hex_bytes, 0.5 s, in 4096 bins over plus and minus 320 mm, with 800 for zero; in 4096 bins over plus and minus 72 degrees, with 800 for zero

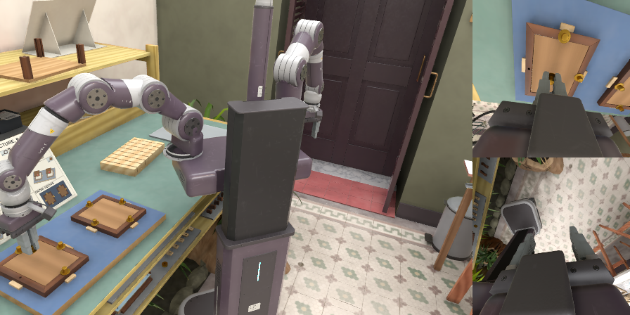R 346 613 1425, 0 100 1, 93 -1 36, 71. L -510 687 735, 1 100 2, 39 -2 92, 11. Base. Camera 786, 3 46 89, 100 -6 0

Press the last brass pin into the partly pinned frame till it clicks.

7FD7FF7FF7FD8038003DC7C06D381F7FD803800FED800800800
